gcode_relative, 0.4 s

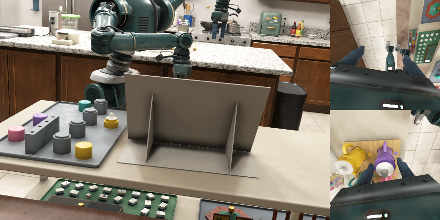R 428 -265 123, 0 -1 -100, -51 86 -1, 64. L 372 282 310, 0 0 -100, 0 -100 0, 110. Base. Camera 1040 -1583 494, -43 85 -29, 88 47 8

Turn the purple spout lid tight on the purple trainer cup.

T1 G91 G1 X0.0 Y0.0 Z0.0 A0.0 B0.0 C0.3 S43.9
